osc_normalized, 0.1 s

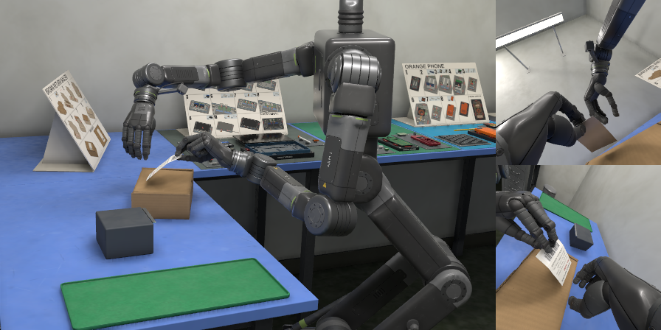R 542 -33 141, 0 1 -100, 9 100 1, 24, tips 15 27 124, 21 66 125, 4 66 125, -12 67 122, -28 69 109. L 441 13 154, 94 3 -34, -34 -1 -94, 0, tips 15 -40 124, 23 -50 125, 7 -52 124, -10 -43 56, -22 -42 50. Base. Camera 290 1723 623, -2 -96 -28, -100 1 4

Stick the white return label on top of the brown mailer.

[0.000, 0.000, 0.000, 0.000, 0.000, 0.000, 0.50, 0.000, 0.000, 0.000, 0.000, 0.000, 0.000, 0.000, 0.000, 0.000, 0.000, 0.000, 0.000, 0.000, 0.000, 0.000, 0.020, -0.089, -0.005, 0.000, 0.000, 0.000, 1.00, 0.000, 0.000, 0.000, 0.000, 0.000, 0.000, 0.000, 0.000, 0.000, 0.000, 0.000, 0.000, 0.000, 0.000, 0.000, 0.000, 0.000, 0.000]
